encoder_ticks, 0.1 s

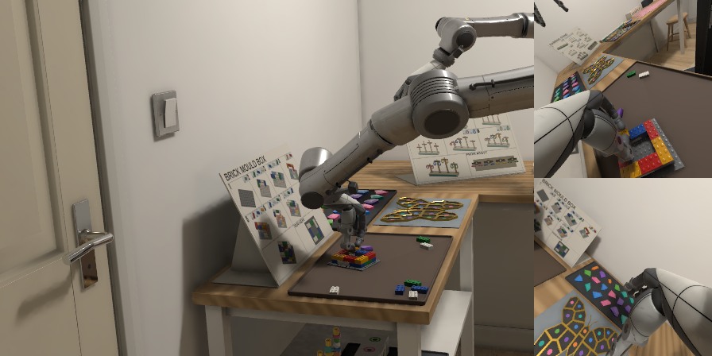R joints 35 103 -27 112 -93 58 -149, 526 -421 297, 0 0 -100, 100 0 0, 104, tips 9 -10 133, 25 112 135, 7 113 135, -11 113 131. L joints 85 25 -123 46 -11 62 72, 675 42 32, -4 7 -100, 38 92 5, 1, tips 18 -38 122, 19 -64 124, 7 -48 72, -11 -45 64. Torso joints 722. Camera 469 1637 528, 24 -95 -19, -97 -23 -6
2446,3222,1736,3327,995,2708,350,104,9,-10,133,25,112,135,7,113,135,-11,113,131,3012,2334,645,2571,1919,2752,2868,1,18,-38,122,19,-64,124,7,-48,72,-11,-45,64,722

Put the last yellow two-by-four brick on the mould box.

2446,3222,1736,3326,996,2708,349,104,9,-10,133,25,112,135,7,113,135,-11,113,131,3007,2335,648,2571,1915,2750,2871,0,17,-41,121,19,-60,122,7,-48,72,-11,-45,64,722
